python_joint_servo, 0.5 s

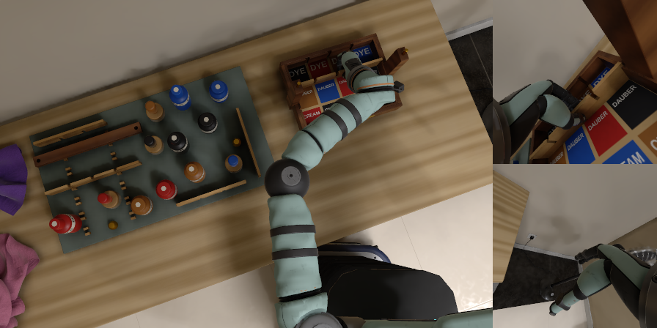R joints 126 121 -97 131 -124 89 -152, 418 -405 1052, 0 0 -100, 96 -30 0, 81, tips 13 -10 103, 18 89 104, 3 90 105. L joints 90 31 -78 63 71 -85 102, 699 108 842, 3 7 -100, -95 -32 -5, 5, tips 12 -30 104, 18 -47 106, 4 -48 105. Torso joints 181. Base. Camera 315 356 1978, 12 0 -99, 1 -100 0
right.servo_j([2.197, 2.116, -1.688, 2.280, -2.164, 1.552, -2.659])
right.gripper.move(0.081)
right.move_thumb(0.013, -0.010, 0.103)
right.move_index(0.018, 0.089, 0.104)
right.move_middle(0.003, 0.090, 0.105)
left.servo_j([1.578, 0.546, -1.356, 1.093, 1.243, -1.478, 1.786])
left.gripper.move(0.005)
left.move_thumb(0.012, -0.030, 0.104)
left.move_index(0.018, -0.047, 0.106)
left.move_middle(0.004, -0.048, 0.105)
torso.move(0.181)
base.move(0.000, 0.000, 0.000)

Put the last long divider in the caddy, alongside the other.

left.servo_j([1.577, 0.545, -1.356, 1.093, 1.242, -1.478, 1.787])
left.gripper.move(0.012)
left.move_thumb(0.012, -0.027, 0.104)
left.move_index(0.018, -0.052, 0.105)
left.move_middle(0.004, -0.052, 0.105)
